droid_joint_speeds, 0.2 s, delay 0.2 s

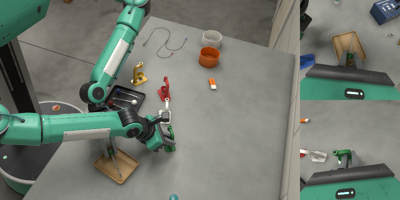R joints 73 26 -93 72 -107 30 7, 781 -46 56, 50 51 -70, 71 -70 0, 11. L joints 82 0 -113 83 -139 48 -103, 625 -181 38, 53 -36 -77, -55 -83 0, 21. Torso joints 705. Camera 973 -624 941, -29 59 -75, 87 49 5

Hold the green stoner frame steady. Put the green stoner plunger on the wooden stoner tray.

[0.00, 0.00, 0.00, 0.00, 0.00, 0.00, 0.00, 1.00, -0.02, -0.01, -0.01, -0.02, -0.03, -0.01, 0.01, 1.00, 0.000]
